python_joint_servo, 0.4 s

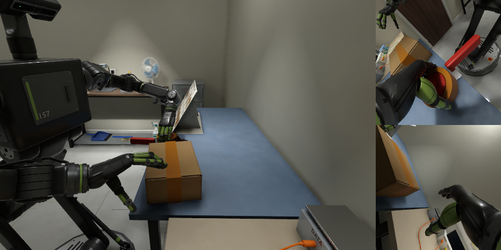R joints 94 62 -122 125 -44 -21 98, 473 -108 179, 65 30 -70, 25 79 56, 96, tips 15 -12 123, 21 105 124, 4 106 125, -12 107 121, -28 104 102. L joints -34 73 21 101 111 -78 -90, 282 418 49, -2 0 -100, -4 100 1, 96, tips 18 11 123, 21 -105 124, 3 -105 125, -13 -102 121, -28 -99 105. Torso joints 428. Base. Camera 693 -456 498, -28 89 -37, 95 31 0
right.servo_j([1.648, 1.083, -2.129, 2.184, -0.769, -0.368, 1.711])
right.gripper.move(0.096)
right.move_thumb(0.015, -0.012, 0.123)
right.move_index(0.021, 0.105, 0.124)
right.move_middle(0.004, 0.106, 0.125)
right.move_ring(-0.012, 0.107, 0.121)
right.move_little(-0.028, 0.104, 0.102)
left.servo_j([-0.597, 1.279, 0.371, 1.762, 1.936, -1.362, -1.579])
left.gripper.move(0.096)
left.move_thumb(0.018, 0.011, 0.123)
left.move_index(0.021, -0.105, 0.124)
left.move_middle(0.003, -0.105, 0.125)
left.move_ring(-0.013, -0.102, 0.121)
left.move_little(-0.028, -0.099, 0.105)
torso.move(0.428)
base.move(0.000, 0.000, 0.000)

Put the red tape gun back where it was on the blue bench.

right.move_thumb(0.015, -0.013, 0.123)
right.move_index(0.021, 0.105, 0.125)
right.move_ring(-0.012, 0.107, 0.122)
left.servo_j([-0.634, 1.254, 0.580, 1.824, 1.949, -1.507, -1.478])
left.gripper.move(0.087)
left.move_thumb(0.012, -0.024, 0.125)
left.move_index(0.020, -0.083, 0.129)
left.move_middle(0.004, -0.087, 0.125)
left.move_ring(-0.012, -0.092, 0.122)
